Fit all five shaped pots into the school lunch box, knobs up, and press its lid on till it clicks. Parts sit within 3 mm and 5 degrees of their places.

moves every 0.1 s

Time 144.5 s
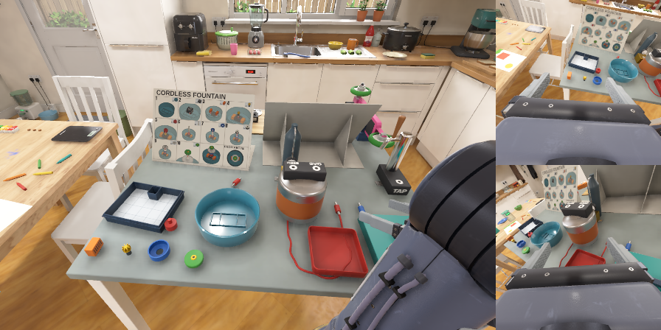C538 R577607338447535577585521549110e550537274 L404581282499540592600497503110e443560160 E472538

hold
R500497500 L500498500
R500492500e500492500 L500492500e500492500
R500485500e501484500 L500485500e500484500
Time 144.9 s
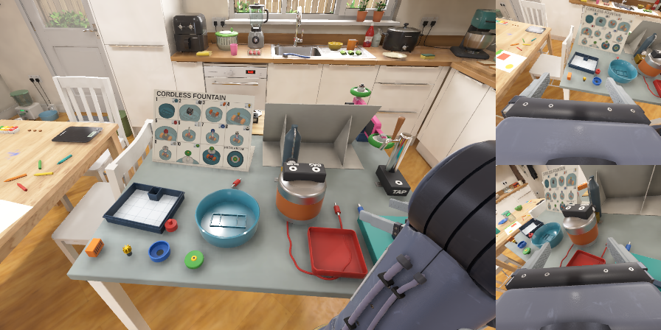C538 R577607338447535577585521549110e550538274 L404581282498540592600497503110e443561160 E472538

R500479500e500480500 L500479500e500480500
R499475500e497479499 L500475500e501479501
R499475500e497479499 L499475500e501479501
R500479500e499480500 L499479500e500480500
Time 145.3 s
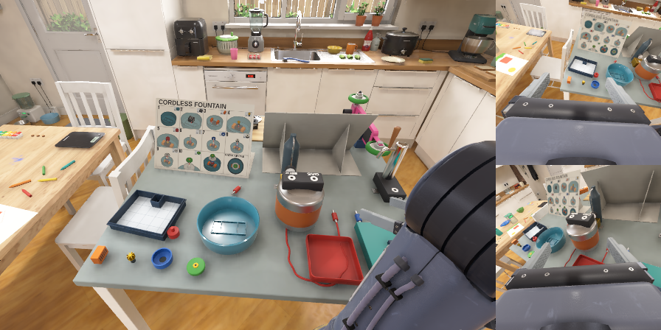C538 R576605338447536577585521549110e549538274 L404579282499540591600497503110e444561160 E472538

R500480500e501480500 L500480500e500480500
R500479500e500479500 L500479500e500480500
R500480500e501480500 L500480499e500480500
R500481500e501480500 L500481500e500480500
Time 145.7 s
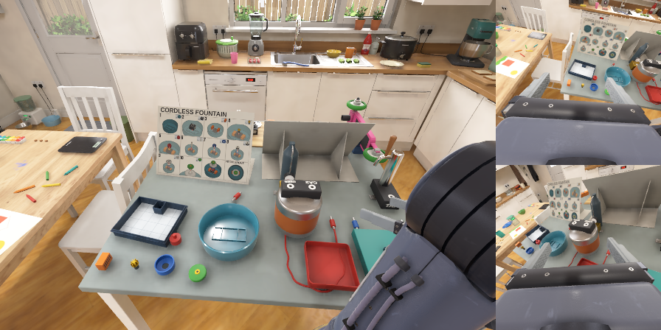C538 R577605338447535577585521549110e549538274 L405580282499540591600497503110e444561160 E472538

R499481500e501480500 L499481500e500480500
R499481500e500480500 L499481500e499480500
R500484500e502480502 L500484500e499481499
R500490499e504485502 L500491500e499486499
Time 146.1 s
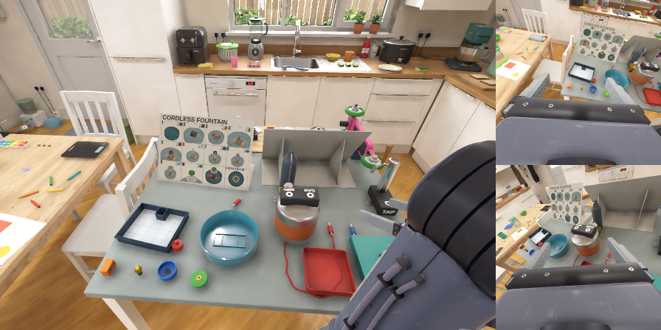C538 R577607338447536577585521549110e549538274 L404581282498540592600497503110e443561160 E472538

hold
hold
L500499500
hold
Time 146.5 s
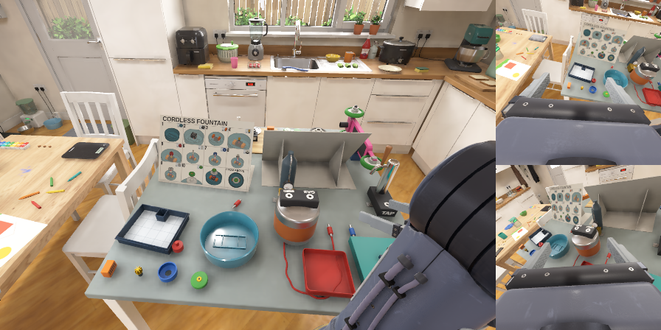C538 R576607338447535577585521549110e550537274 L404581282498540592600497503110e443560160 E472538

hold
R501498508500501499500
R502496518499501498500
R502493528498502497500
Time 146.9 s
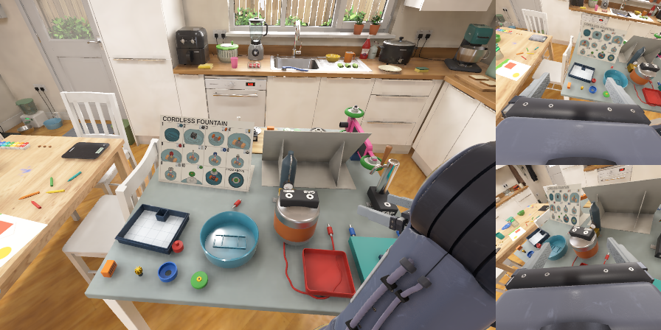C538 R577606343448537577586520548110e550537274 L405581282498540592600497503110e443560160 E472538

R503491536498503496500
R504489543498504495500
R505487549497505495500
R505487550497505495500
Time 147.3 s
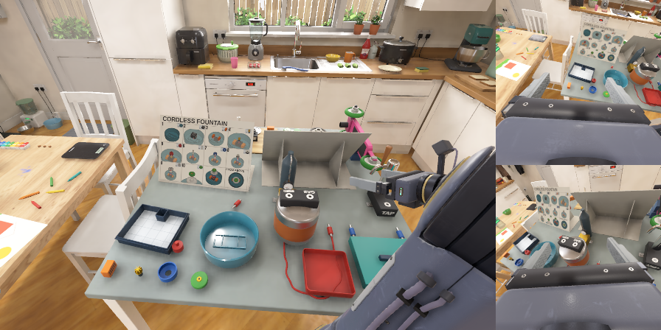C538 R579601363456544578589516542110e552538273 L405581282499540592600497503110e443560160 E472538

R505488550497505495500
R506487551497505494500
R506487551497506494500
R506487551497506495500
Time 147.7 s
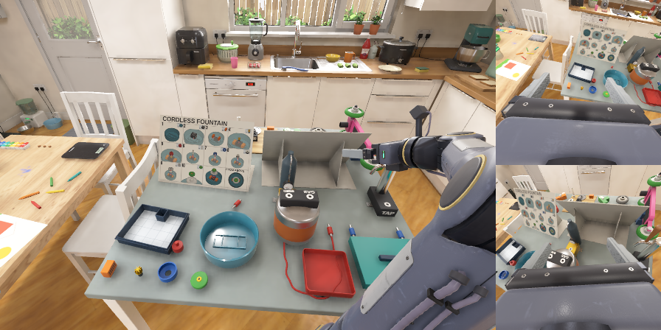C538 R582596385465551578593511535110e559540277 L405581282499540592600497503110e443560160 E472538

R505487551497505495500
R506488550496505495500
R506487551496506495500
R506488550497506495500
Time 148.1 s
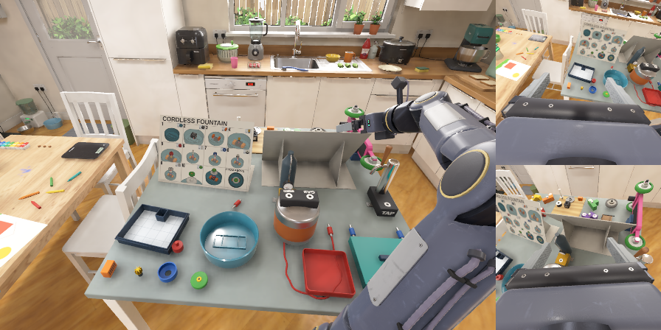C538 R584591407475558577596506527110e569546288 L404581282499540592600497503110e443560160 E472538

R505488549497506495500
R505489544496505495500
R504491537496504496500e504522538
R503493527498504497500e502518529
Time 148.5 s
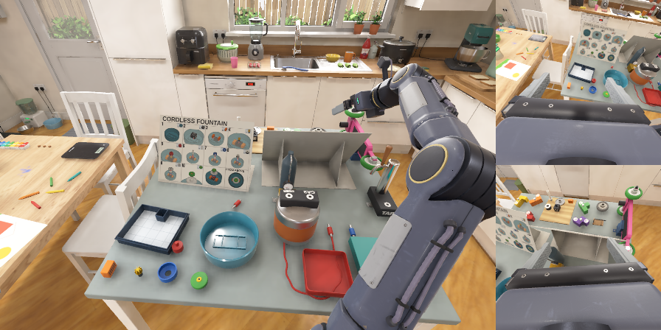C538 R586586425483564575598501521110e573555305 L405582282499540591600497503110e443560160 E472538

R503495518499503498500
R501497507
R500498501
hold
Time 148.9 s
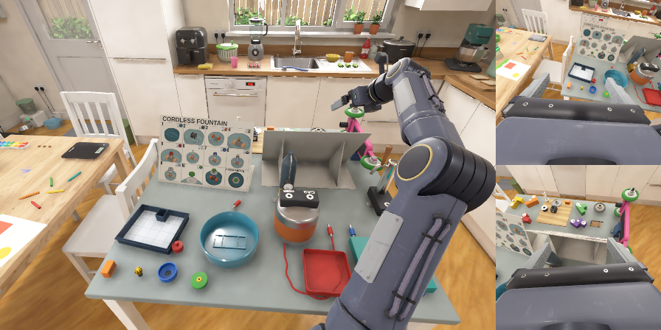C538 R587586429485564575598500519110e573559311 L405582282498540591600497503110e443560160 E472538

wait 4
R500498498
hold
hold
hold
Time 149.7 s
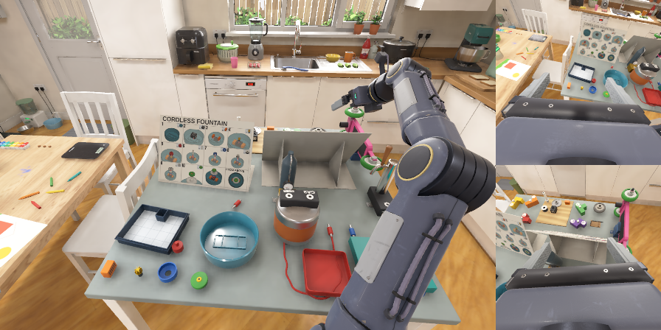C538 R587585429485564575598500519110e573559310 L405582282499540591600497503110e443560160 E472538

R498499499
R493500499500499500500
R484501499499497499500
R474503498498496498500
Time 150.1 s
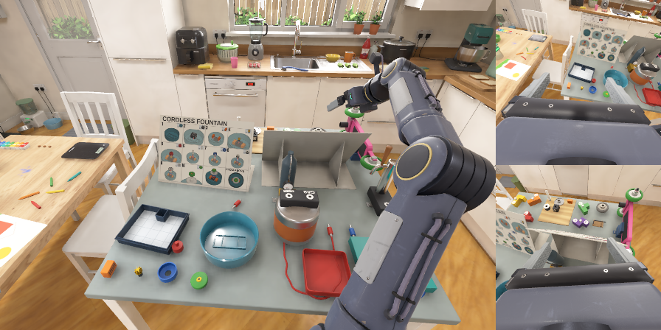C538 R582586429484565574598499522110e572558310 L404581282498540591600497503110e443560160 E472538

R464504497498495498500e487491497
R456505494498493498500e483489496
R450506491498492498500e483488494
R446507487497492498500e483487491
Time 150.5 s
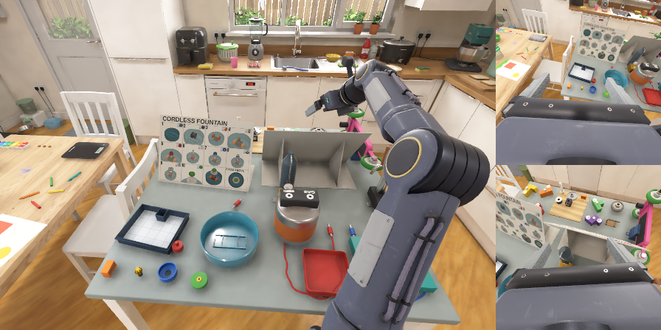C538 R562589426478568570595497532110e565553308 L405581282498540591600497503110e443560160 E472538

R443509482497491498500e483486489
R444509478497491498500e483486486
R447510474497491498500e485487484
R449511469497491498500e488487482
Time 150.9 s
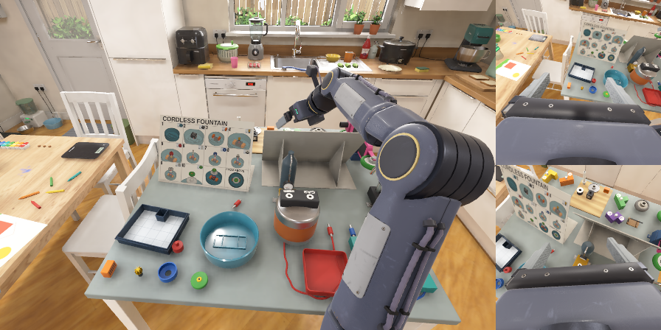C538 R538594416472572563589496545110e558547302 L405581282498540591600497503110e443560160 E472538

R455512467497491498500e491489481
R459512465497491499500e493490481
R463513464497492500500e496491481
R468512466498493500500e499493482
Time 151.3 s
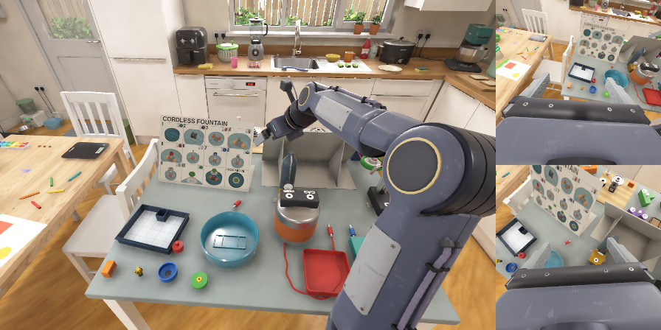C538 R520600402465575556583497556110e555543294 L405582282498540591600497503110e443560160 E472538

R474512468498494500500e500495484
R479511470497495501500e501496486
R483510474497495501500e502497489
R487509479498496500500
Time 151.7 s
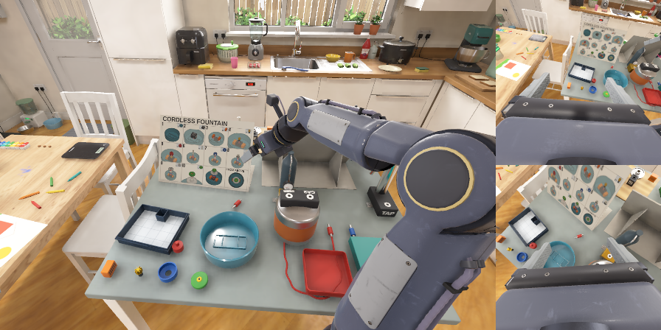C538 R511605390461576551579499562110e555541287 L405582282499540591600497503110e443560160 E472538

R491506485499497500500
R494503491
R498501496
hold
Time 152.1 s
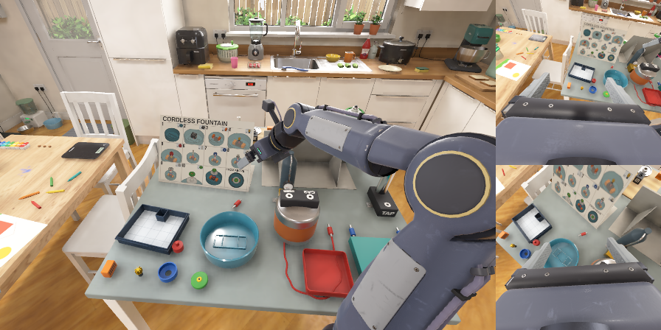C538 R509606386460577550577500563110e557541286 L405582282499540591600497503110e443560160 E472538

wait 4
R500500500
hold
hold
hold
L500498500
L500495505501500502500
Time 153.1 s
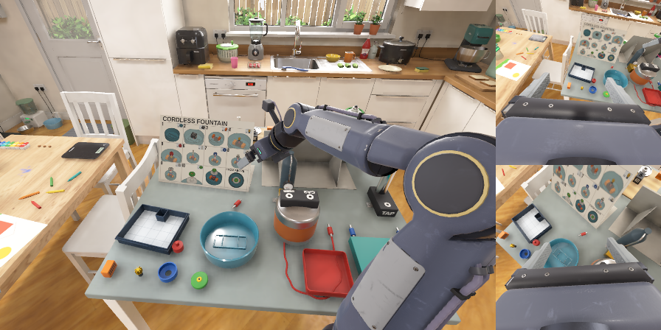C538 R509606387460577550577500563110e556541286 L404581282499540591600497503110e443560160 E472538

L500491511502500505500e499493508
L499487518504500507500e500488514
L499483526505501509500e499483519
L498481532506500510500e496481524
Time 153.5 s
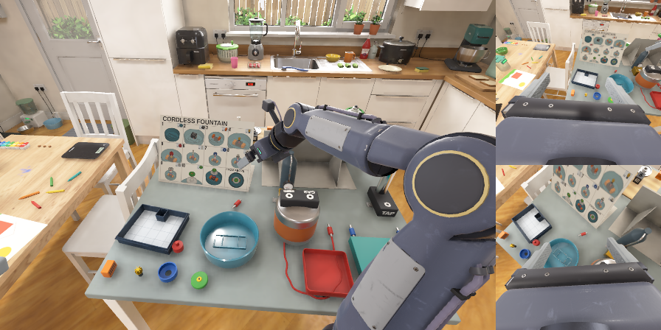C538 R509606387460577550577500563110e556541286 L404576290495535593600507502110e443555166 E472538

L498480538506499512500e494480528
L497481542506499512500e490479532
L495484545506498511500e486480536
L492489547506496511500e482482539
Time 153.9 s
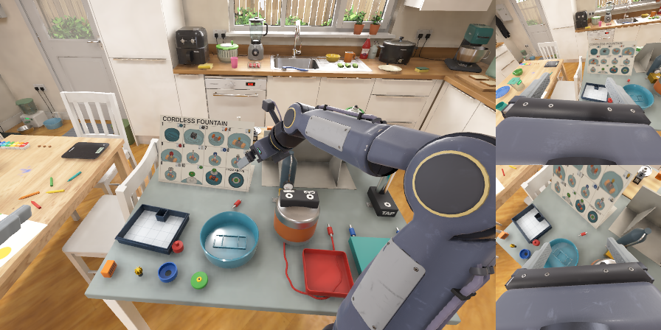C538 R509606387460577550577500563110e556541286 L403568309488526596597524506110e439546180 E472538

L489495547505494510500e478485541
L486503546502492507500e472488543
L483512542499491504500e467494542
L480521537496490502500e463499542
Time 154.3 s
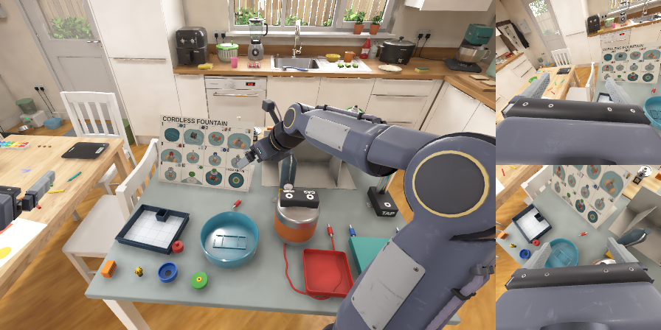C538 R509606387460577550577500563110e556541285 L397570330475521595592534517110e427540199 E472538

L478531529492489499500e461505538
L479537521489489496500e458510534
L483545514486491492500e456516530
L486547505484493490500e457520523
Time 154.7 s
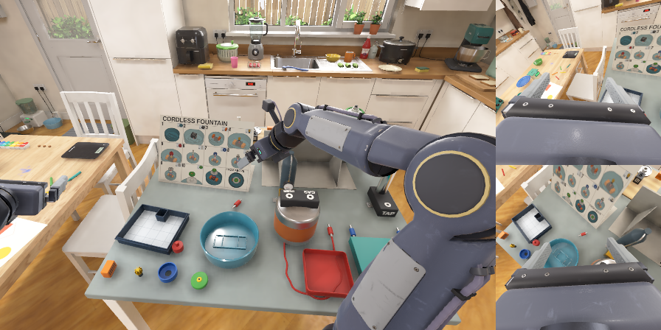C538 R509606386460577550577500563110e557541285 L388587340463538585591533526110e409545214 E472538

L492547499482496489500e459524518
L498545494482500487500e460527514
L504540490483503485500e463528509
L508531487485505486500e468527506
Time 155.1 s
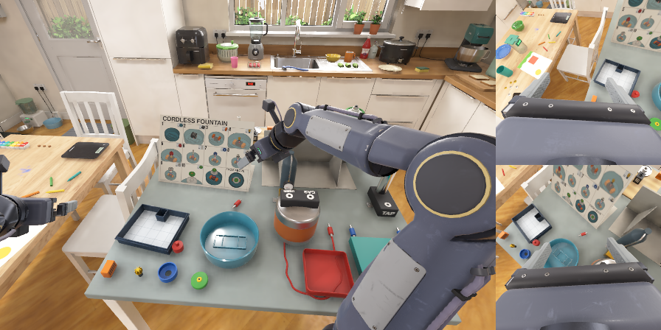C538 R509606386460577550577500563110e557541285 L386606339472566570596520519110e392556221 E472538

L511524486487506487500e473526503
L511517487489507488500e478523502
L510512488492507489500e482520501
L509507491495505492500e487515500
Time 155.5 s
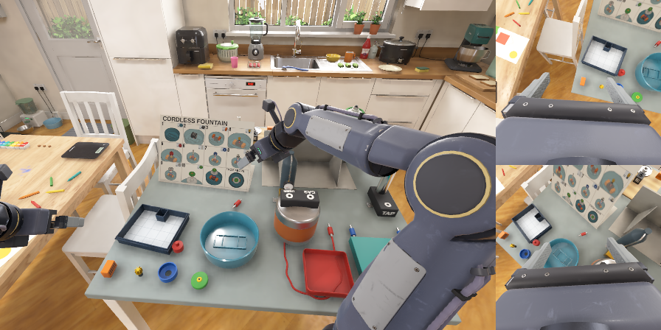C538 R509606386460577550577500563110e557541285 L391615333492580559600505507110e382566221 E472538

L506503494497503495500
L503501496
L501500498500501499500
hold
